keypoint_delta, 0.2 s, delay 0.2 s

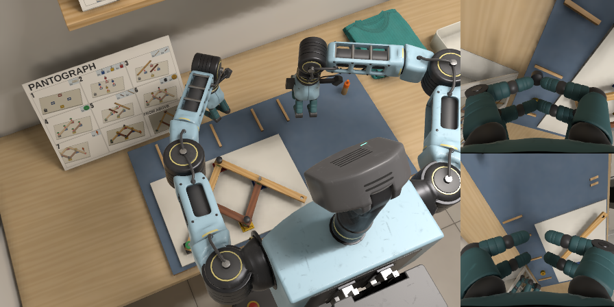R 184 1216 741, 0 100 0, 5 0 -100, 18, tips 19 -17 109, 19 17 109, -19 17 109, -19 -17 109. L -74 1311 778, -1 100 0, 73 0 -68, 7, tips 19 11 109, 19 -12 109, -19 -6 107, -19 6 107. Base. Camera 2242, -1 90 44, 100 1 0

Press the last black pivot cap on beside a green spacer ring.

R500479500500501496499501505t500500501i500500500m500500500r500500499 L500480500495500505505500495t500495497i500509494m500505496r500495496 B500500500
